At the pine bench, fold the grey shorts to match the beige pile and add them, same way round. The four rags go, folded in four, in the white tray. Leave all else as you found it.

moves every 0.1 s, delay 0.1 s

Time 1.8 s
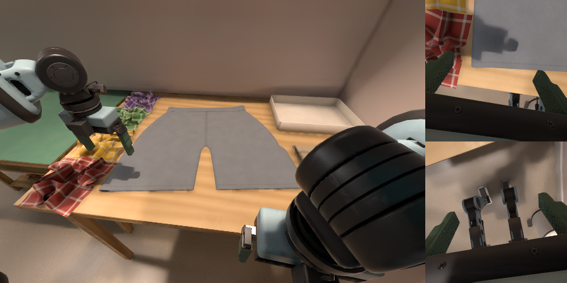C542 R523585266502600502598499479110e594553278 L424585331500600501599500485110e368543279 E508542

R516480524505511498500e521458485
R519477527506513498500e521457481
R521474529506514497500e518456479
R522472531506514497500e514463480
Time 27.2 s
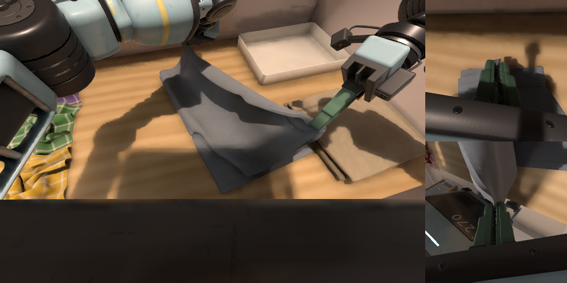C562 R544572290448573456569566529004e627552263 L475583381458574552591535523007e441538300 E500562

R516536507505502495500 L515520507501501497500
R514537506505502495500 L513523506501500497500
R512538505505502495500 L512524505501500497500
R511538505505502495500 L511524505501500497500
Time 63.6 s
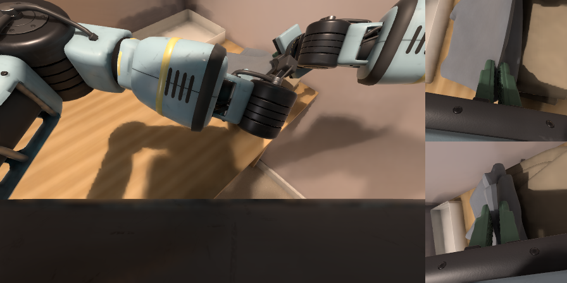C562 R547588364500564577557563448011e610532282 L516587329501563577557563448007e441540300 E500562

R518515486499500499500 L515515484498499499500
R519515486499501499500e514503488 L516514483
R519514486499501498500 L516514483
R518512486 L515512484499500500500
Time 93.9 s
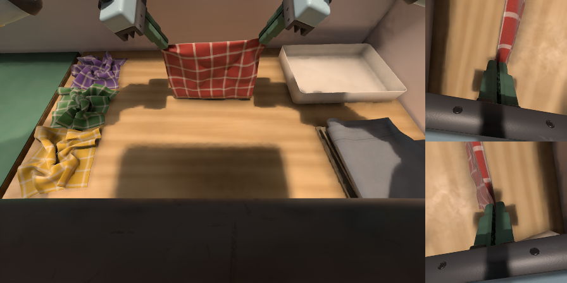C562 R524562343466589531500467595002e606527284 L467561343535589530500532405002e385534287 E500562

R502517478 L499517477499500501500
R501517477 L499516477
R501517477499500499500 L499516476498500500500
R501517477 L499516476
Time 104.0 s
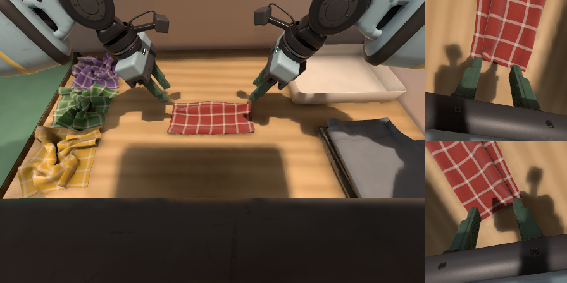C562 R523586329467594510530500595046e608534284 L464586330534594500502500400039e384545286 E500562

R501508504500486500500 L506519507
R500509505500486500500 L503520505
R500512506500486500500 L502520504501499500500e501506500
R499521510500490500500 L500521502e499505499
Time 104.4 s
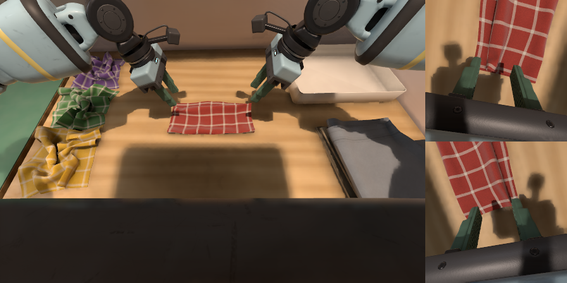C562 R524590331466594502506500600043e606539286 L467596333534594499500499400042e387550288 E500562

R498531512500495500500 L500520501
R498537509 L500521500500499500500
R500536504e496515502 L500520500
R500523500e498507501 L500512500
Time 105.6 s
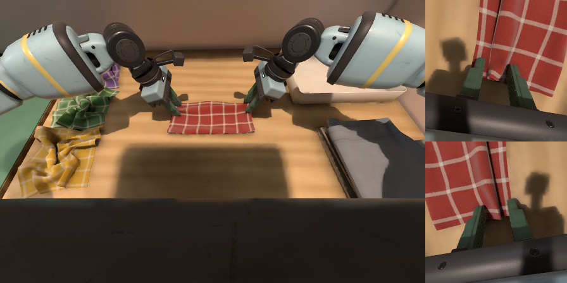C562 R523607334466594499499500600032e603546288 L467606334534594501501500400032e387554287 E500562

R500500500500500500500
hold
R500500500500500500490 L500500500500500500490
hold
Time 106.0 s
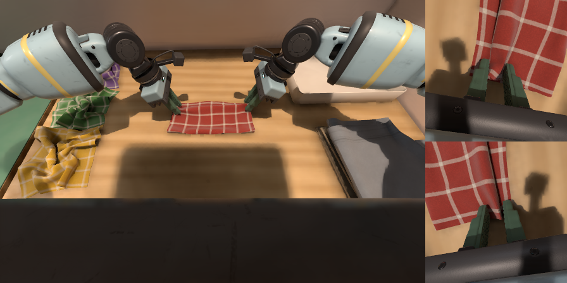C562 R523607334466594500499500600011e603546288 L467606334534594501501500400011e387554287 E500562

hold
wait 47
R500500500500500500490 L500500500500500500495
L500500500500500500495
hold
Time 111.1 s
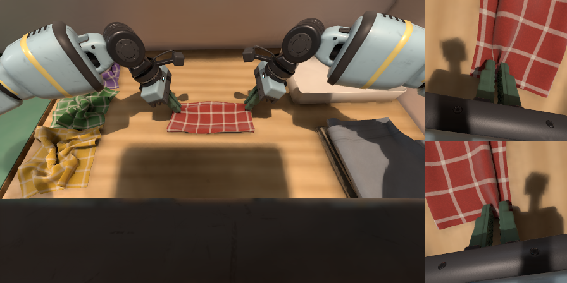C562 R523607334466594500499500600003e603546288 L467606334534594501501500400005e387554287 E500562

hold
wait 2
L499502501500500500490
hold
L499503500
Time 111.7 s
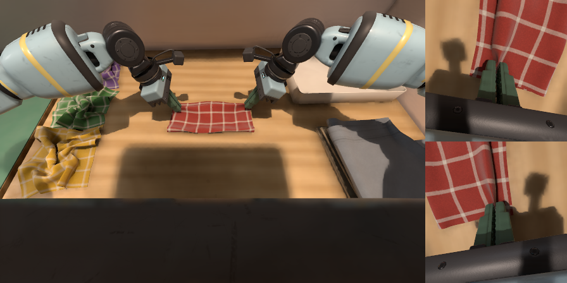C562 R523607334466594500499500600003e603546288 L467606334535594501501500400004e387554287 E500562

hold
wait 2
R500496500503500500500 L499499500503500501500
R500489498509501500500 L499492500509501500500
R500485497514501500500 L500487499514501500500
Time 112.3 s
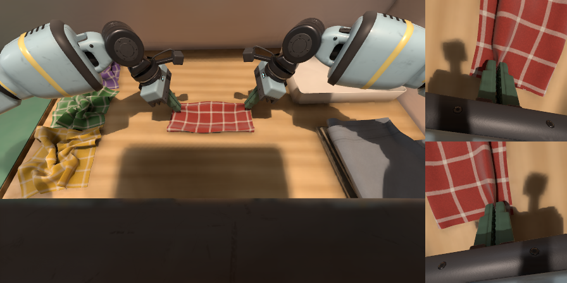C562 R523607334466594501499498600002e603546287 L467605334534594502501502400003e387553287 E500562

R500486497516501500500 L500487499516501500500
R501490498516501500500 L500491500516501500500
R501495500515501500500 L500495500515500500500
R500498501515500500500 L500498500515500500500
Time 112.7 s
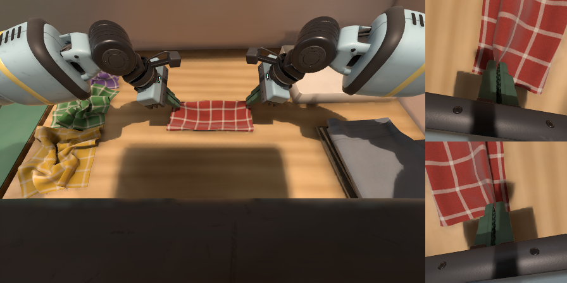C562 R524601333466590525500473596002e610543282 L467600334534591525500527404003e380552283 E500562

R500499500516500499500 L500499501516500500500
R501499500516501499500e507502494 L500499501516500500500
R500499501516500500500 L500499500516500500500
R500499502516500500500 L500499501516500500500e493504493
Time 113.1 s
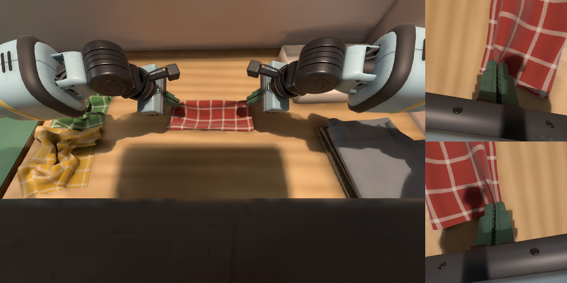C562 R523600333466584543500454589002e613544280 L467599334534584543500546411003e378553280 E500562

R501500502515500500500 L500499501515500500500
R501499502512500500500 L500499501512500500500
hold
hold
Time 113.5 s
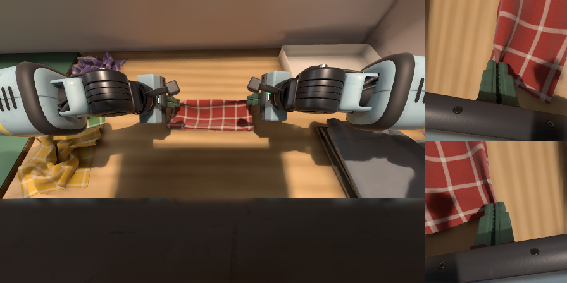C562 R523600334466572560500436577002e615548278 L467599334534572560500564423003e375556277 E500562

hold
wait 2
R500504498 L500503498
R500508496 L500507496
R500509494 L500509494
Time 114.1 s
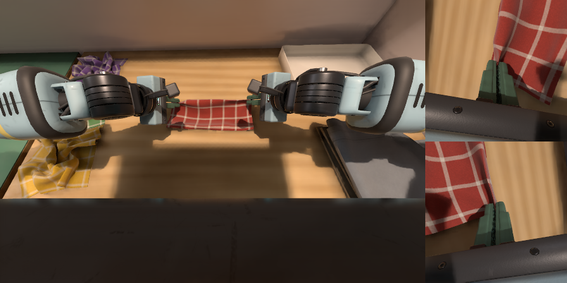C562 R523600334466572560500436577002e615548278 L467600334534572560500564423003e375556277 E500562

R500507495500500500511 L500507495500500499511
R500504496499500500500 L500503496499500499500
R500499497498500500520 L500499497498500500515
R500496497497500500500 L500496498497500501500
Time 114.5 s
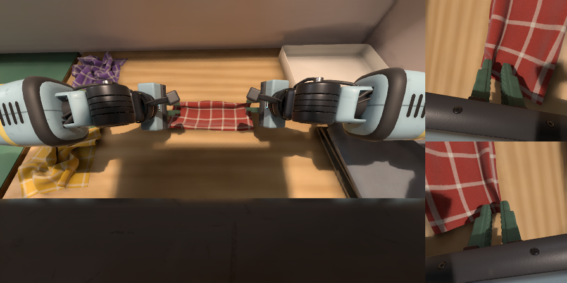C562 R523603331466573560500437577020e615550278 L467602332535572560500563423021e375558276 E500562

R500493496496500500505 L500495497496500500500
R504483492491500500500 L499491495495500500500
R507473487487501500500e505472497 L498486494494500500504
R505474488487504502500 L497484493493500500500
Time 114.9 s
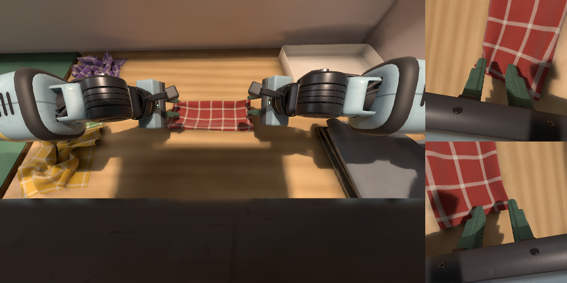C562 R525598329466578552500445583032e617543277 L467599330534576555500558419031e375555277 E500562

R502481492489508503505 L496485493492500500500
R500486497490511503500 L495487494492500500500
R499489498491513503500 L495489494493500500500
R498489498492514503500 L493489494493499500500
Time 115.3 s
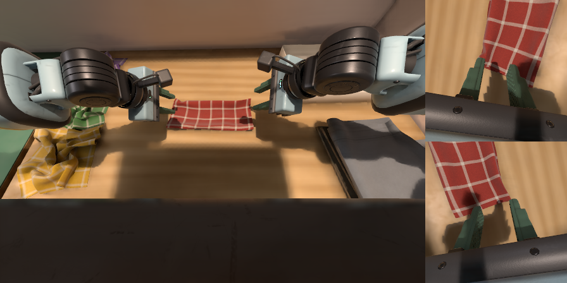C562 R526590326468584544511457590037e616539277 L465593327534581547500550413032e374551277 E500562

R497490498492514504504 L492490493493497500500
R496491499492514504500 L491490493493497500500
R495492499493513503500 L490490493493497501500e495489496
R495493499493513503500 L489490494493497501500e495489496
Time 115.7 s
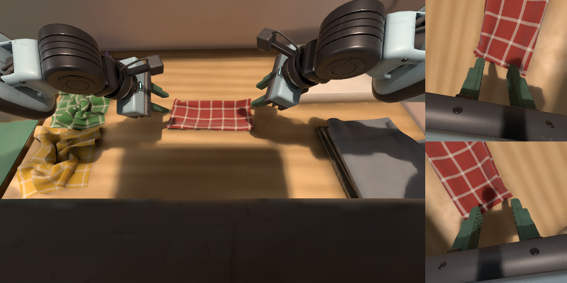C562 R524586325473587540533469589041e613536280 L462589324533586540503541409032e372547276 E500562

R495493499492514504504 L488491494493497500500e494491494
R494495499492514504500 L486492494493498500500
R493495499493513503500 L485490494494498500500
R492497498492513503500 L484492494493497500500
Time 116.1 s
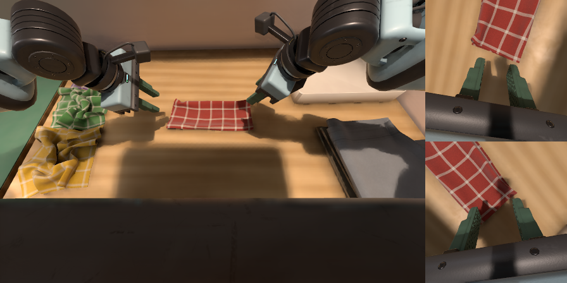C562 R522583325476590536552481583045e609535283 L457585322532589532506532405032e370544273 E500562

R492496498492514504504 L484492494493497500500
R492498499492514504500 L483493494494497500500
R492499498493513503500 L482493494494497500500
R491499499494514503500 L482493495494498500500
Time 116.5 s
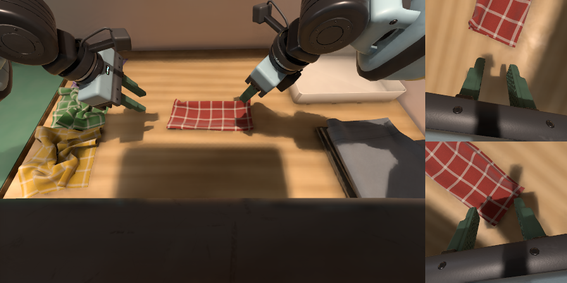C562 R518582324478593529571495571049e604534287 L449581318530592524511521403032e365542268 E500562

R491500499496515502500 L482494495494498500500
R489500500498515501500e486494508 L482496495494498500500
R487500500499516501504e482492509 L481496495494498501500
R484500500500516500500 L481496496495497501500
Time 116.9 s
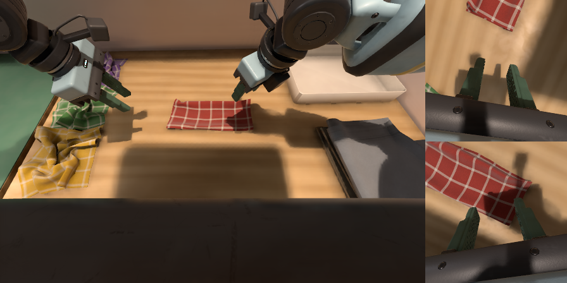C562 R514581324482594529585500553049e598532290 L441578316530594516514512402032e362541263 E500562

R482500500500516500504 L482496496495498500500
R480500500500516500500 L481498496495498500500
R479500500500516500500 L481498496495498500500
R478500499500516500500 L481498496495498500500e493496488
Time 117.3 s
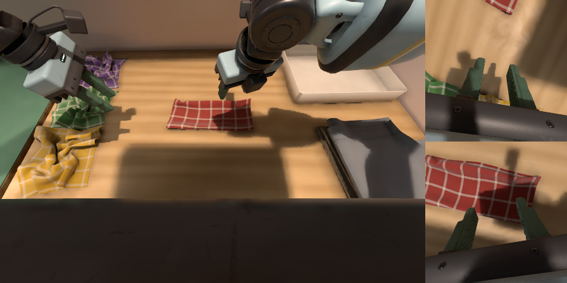C562 R507581324488594532594500534054e590530294 L434577314529595511517506402032e360540260 E500562

R479500499500515500500 L482498496496498500500
R487500499500509500500 L489499498497499500500
hold
hold
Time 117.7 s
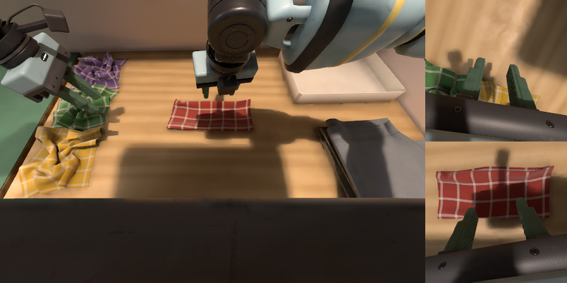C562 R499582324495594534599500514054e579529298 L427577313529595506519500402032e358540257 E500562

hold
R497512503500502500500
R494525505500505500497 L499500500
R493531506499507500500
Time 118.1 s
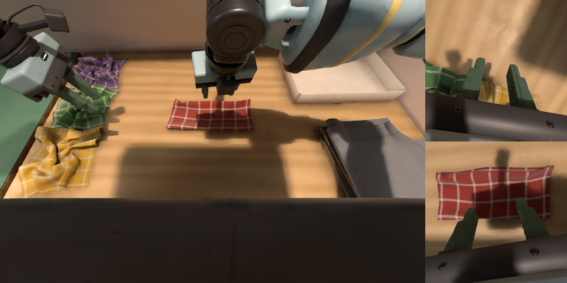C562 R499584325496594534599500513054e578530298 L427577313529596506519500402032e358540257 E500562

R493530506500507500497 L500500500
R494530506500507500500
R494528505500506500500e488514503
R496523503e492509502
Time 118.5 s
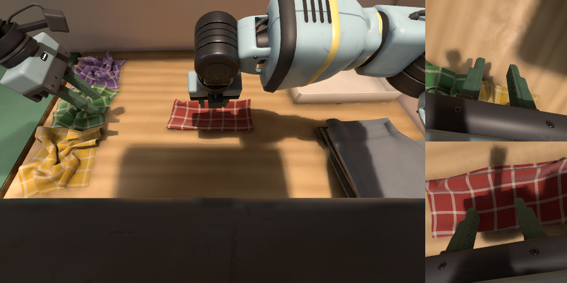C562 R496597327499594534600500503050e573538300 L427577313529596505519500402032e358540257 E500562

R499517501
R500513500
R500514500500501501500
R500514500
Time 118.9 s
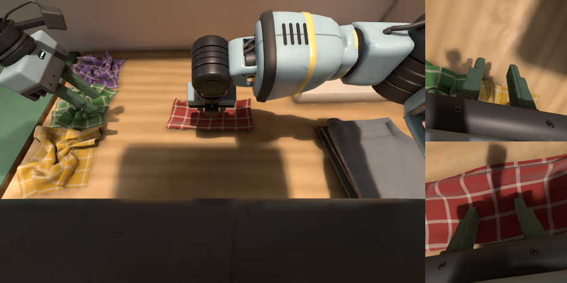C562 R495605327500594534600500500050e571542300 L427576313529596506519500402032e358540256 E500562

R500513500500500500500
R500508501
hold
R500503500500500500497
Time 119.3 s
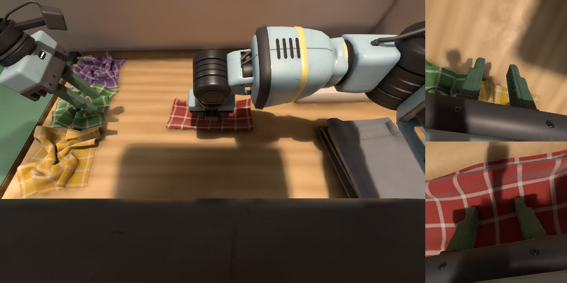C562 R495609328500594534600500500050e570544300 L427576313529596506519500402032e358540257 E500562

R500503500500500500509
hold
hold
hold
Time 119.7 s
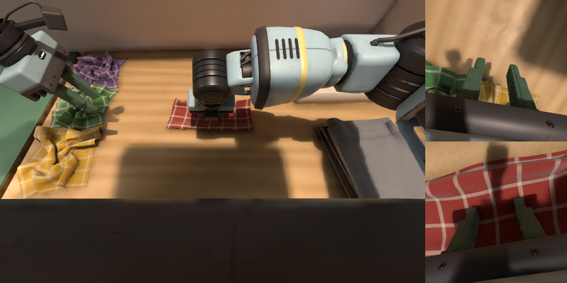C562 R495609328501594534600500500049e570544300 L427576313529596506519500402032e358540257 E500562

R500503500500500500490
R500503500500500500490
R500503500499500500490
R501503500499500501503
R501503500500500501495
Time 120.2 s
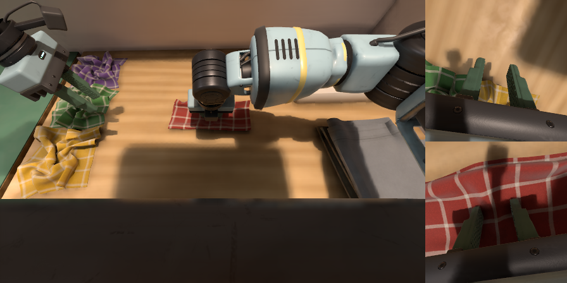C562 R495609328501594534600500499039e570544300 L427576313529596506519500402032e358540257 E500562

R501503500500500500490
R501503500499500500490
R500503500499500500503
hold
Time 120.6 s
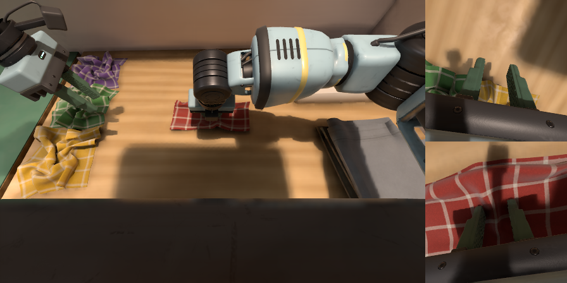C562 R495609328500594534600500500032e571544300 L427576313529596506519500402032e358540257 E500562

R500503500500500500490
R500503500500500500490
hold
R501503500500500500503
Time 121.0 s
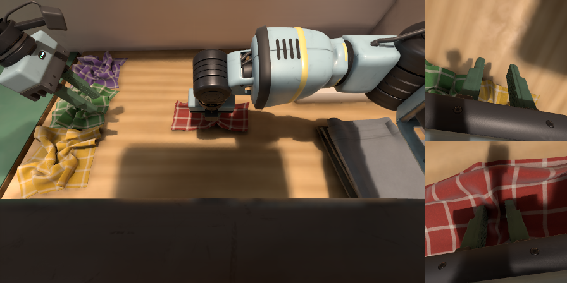C562 R495609328500594535600500499025e570544300 L427576313529596506519500402032e358540257 E500562

R501503500500500500494
R501503500499500500490
hold
R500503500500500500503
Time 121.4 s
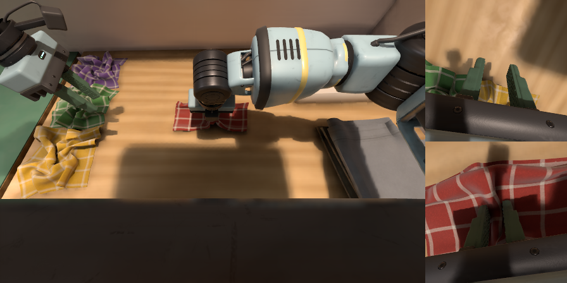C562 R495609328500594534600500499019e571544300 L427576313529596506519500402032e358540257 E500562

hold
R500503500499500500490
R501503500499500500490
R500503500500500500490
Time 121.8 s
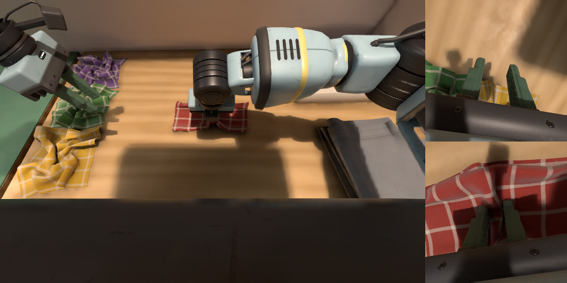C562 R495609328500594535600500499021e571544300 L427576313529596506519500402032e358540257 E500562

hold
hold
R501503499499500500495
hold
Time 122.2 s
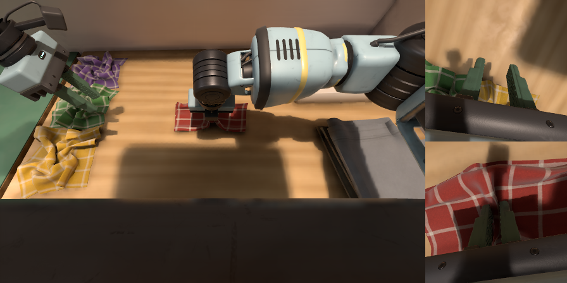C562 R495609328500594535600500499012e570544300 L427576313529596506519500402032e358540257 E500562

R501503500499500499503
R501503500500500499495
hold
hold
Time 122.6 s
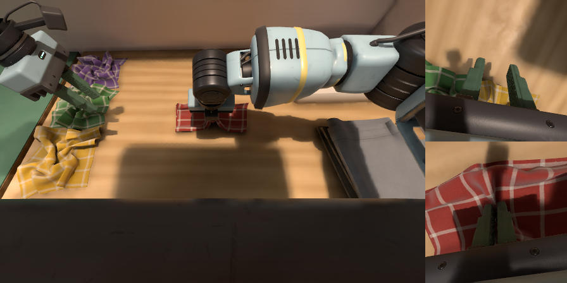C562 R495609328500594535600500499003e570544300 L427576313529596506519500402032e358540257 E500562

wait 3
R501501500
R501489500
R501476500e501484500
R500468500e503478499
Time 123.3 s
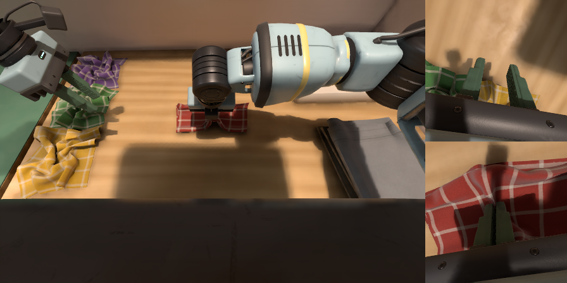C562 R495604328500594535600500499003e571541300 L427576313529596505519500402032e358540256 E500562

R500467499
R500467499
R500469499499499500500
R500468500
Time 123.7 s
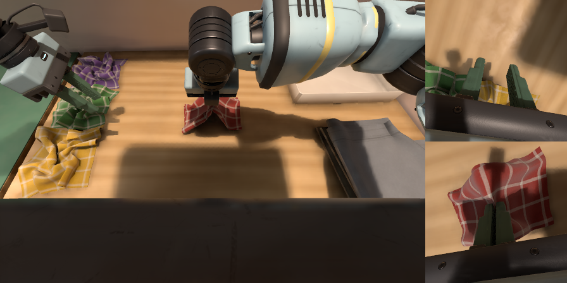C562 R495591328500594534600500500003e571534300 L427577313529596505519500402032e358540256 E500562

R501468500500500498500
R503468501500500494500
R505468502500500491500e488474497
R508469504500500489500
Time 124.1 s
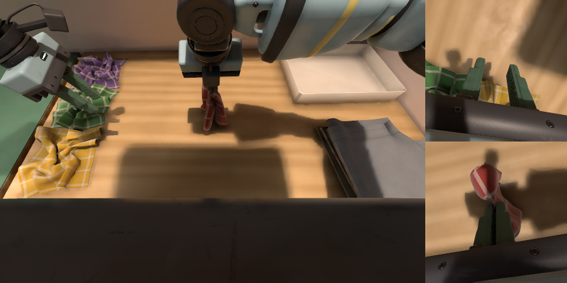C562 R496578328505594534600494500003e570529299 L427577313529596506519500402032e358540256 E500562

R510470505500500489500
R511470506500500490500
R511472506500500490500e492475493
R507482504
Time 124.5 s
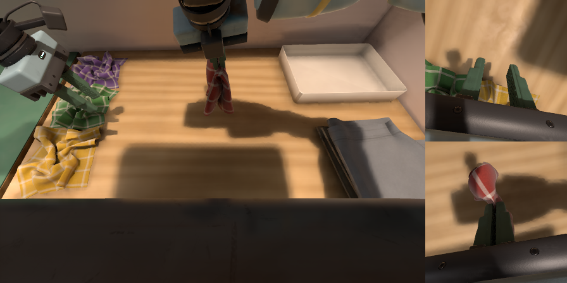C562 R501563331521592534597477500003e565515296 L427576313529596506519500402032e358540256 E500562

hold
R501501500500500499500
hold
hold
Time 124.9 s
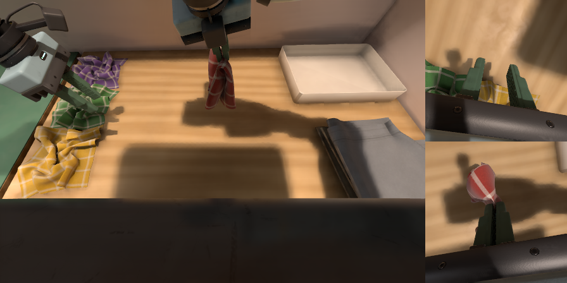C562 R502562331524591534597475500003e564514296 L427577313529596505519500402032e358540256 E500562

hold
hold
hold
hold
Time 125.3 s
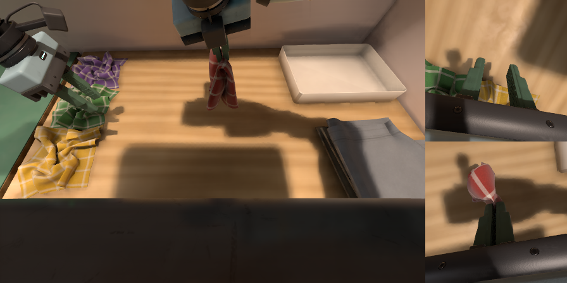C562 R502562331524591534597475500003e564514296 L427577313529596505519500402032e358540256 E500562

hold
hold
hold
hold
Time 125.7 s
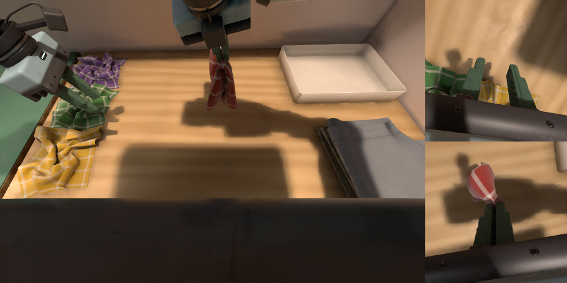C562 R502562331524591534597475500003e564514296 L427577313529596506519500402032e358540256 E500562

hold
hold
hold
hold
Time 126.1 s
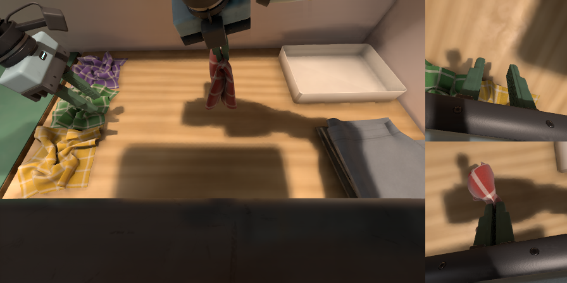C562 R502562331524591534597475500003e564514296 L427577313529596506519500402032e358540256 E500562

hold
hold
hold
hold
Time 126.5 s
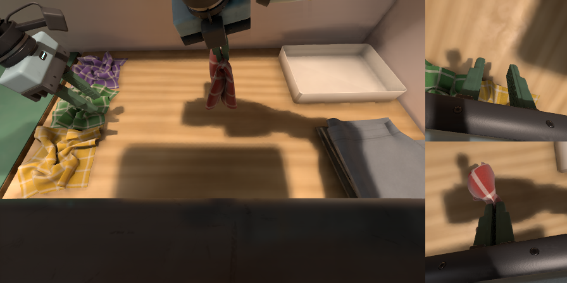C562 R502562331524591534597475500003e564514296 L427577313529596506519500402032e358540256 E500562

hold
hold
hold
hold
hold
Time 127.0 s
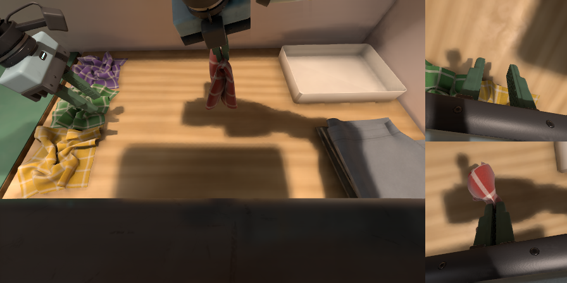C562 R502562331524591534597475500003e564514296 L427577313529596506519500402032e358540256 E500562

hold
hold
hold
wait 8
R509501511500500505500
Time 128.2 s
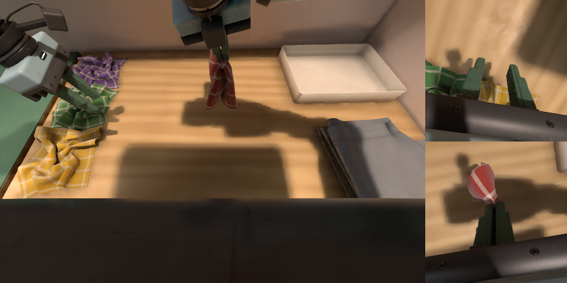C562 R502562331524591534597475500003e564514296 L427577313529596506519500402032e358540256 E500562

R518503521501500509500
R524504525501500511500
R523505524501499511500
R523505523501500511500
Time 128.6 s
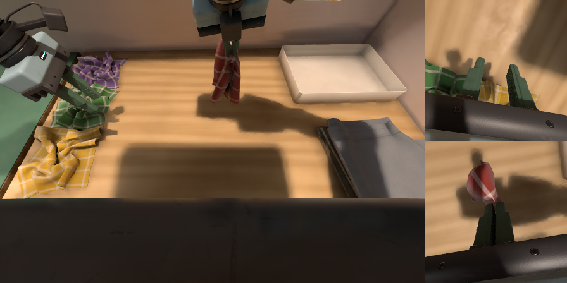C562 R508563338514593535599485500003e573517296 L427577313529596506519500402032e358540256 E500562

R523506522501500511500e531511494
R524506522501500511500
R525506521501499511500
R526507520500499511500
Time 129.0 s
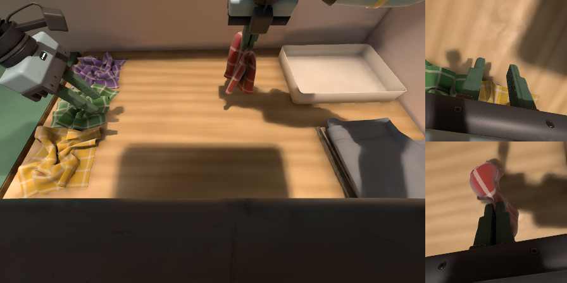C562 R518566348498593536600502500003e587523293 L427577313529595506519500402032e358540256 E500562

R526507519500500511500
R526507518501500511500
R526507517501500512500
R527508516501500511500
